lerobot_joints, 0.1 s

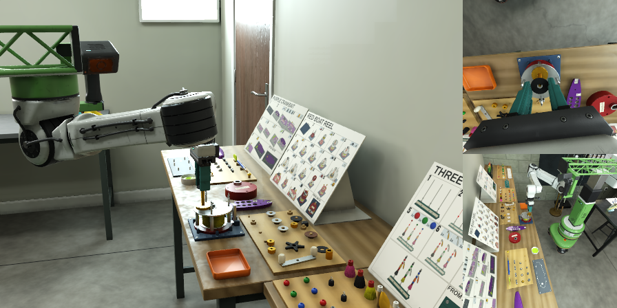R joints 50 101 -88 138 99 -83 88, 710 65 142, -1 0 -100, 3 100 0, 34. Torso joints 325. Base. Camera 372 -1070 564, 34 90 -27, 94 -35 -1
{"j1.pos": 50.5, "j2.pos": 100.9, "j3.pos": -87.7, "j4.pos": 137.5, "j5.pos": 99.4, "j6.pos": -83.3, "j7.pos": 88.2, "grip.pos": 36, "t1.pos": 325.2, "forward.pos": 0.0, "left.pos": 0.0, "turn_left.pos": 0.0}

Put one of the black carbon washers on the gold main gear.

{"j1.pos": 50.4, "j2.pos": 100.4, "j3.pos": -88.5, "j4.pos": 137.9, "j5.pos": 98.4, "j6.pos": -83.1, "j7.pos": 88.6, "grip.pos": 1, "t1.pos": 325.2, "forward.pos": 0.0, "left.pos": 0.0, "turn_left.pos": 0.0}
